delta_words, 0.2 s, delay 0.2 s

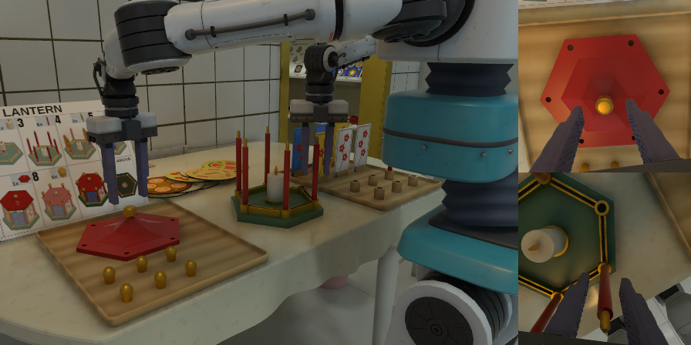R 140 273 959, 0 100 0, 100 0 1, 40. L -271 289 815, 0 100 0, 70 0 72, 56. Base. Camera 391, 0 28 96, 100 -1 0

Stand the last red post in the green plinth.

R up 23 L right 0 B500500500
